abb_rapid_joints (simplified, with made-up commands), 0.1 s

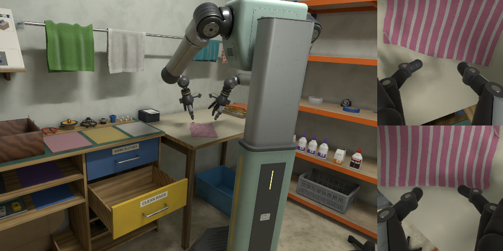R joints 33 12 -34 73 -74 -50 110, 561 -29 870, 14 30 -94, 99 -12 11, 55, tips 0 -37 145, 23 103 129, 0 36 147, -23 101 131. L joints 40 19 -35 62 -79 -39 94, 586 128 867, 5 -30 -95, -99 10 -9, 55, tips 0 37 145, 23 -102 129, 0 -36 147, -23 -102 129. Torso joints 886. Base. Camera -966 605 1286, 92 -27 -29, -27 -96 6
T_ROB_R: MoveAbsJ [32.6,12.0,-33.9,72.7,-73.6,-50.3,109.9], v10, fine, tool0;
T_ROB_R: g_MoveTo 55.3;
T_ROB_R: Set_thumb [0.0,-37.1,145.1];
T_ROB_R: Set_index [23.0,102.9,129.0];
T_ROB_R: Set_middle [0.0,35.9,147.0];
T_ROB_R: Set_ring [-23.0,100.8,130.9];
T_ROB_L: MoveAbsJ [39.9,19.2,-34.7,62.1,-78.7,-38.9,93.6], v10, fine, tool0;
T_ROB_L: g_MoveTo 55.2;
T_ROB_L: Set_thumb [0.0,37.1,145.0];
T_ROB_L: Set_index [23.0,-102.5,129.0];
T_ROB_L: Set_middle [0.0,-35.8,146.8];
T_ROB_L: Set_ring [-23.0,-102.2,129.4];
Set_torso [886.0];
Set_base [0.0,0.0,0.0];

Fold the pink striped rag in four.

T_ROB_R: MoveAbsJ [32.5,12.1,-33.8,72.9,-73.6,-50.3,109.9], v20, fine, tool0;
T_ROB_R: g_MoveTo 55.8;
T_ROB_R: Set_thumb [0.0,-37.6,145.1];
T_ROB_R: Set_index [23.0,102.9,129.1];
T_ROB_R: Set_middle [0.0,36.2,147.0];
T_ROB_R: Set_ring [-23.0,103.3,128.3];
T_ROB_L: MoveAbsJ [39.9,19.2,-34.8,62.3,-78.8,-39.1,93.8], v60, fine, tool0;
T_ROB_L: g_MoveTo 55.8;
T_ROB_L: Set_thumb [0.0,36.8,145.0];
T_ROB_L: Set_index [23.0,-103.1,129.5];
T_ROB_L: Set_middle [0.0,-36.2,146.8];
T_ROB_L: Set_ring [-23.0,-102.2,129.2];
Set_base [3.8,18.8,-2.1];
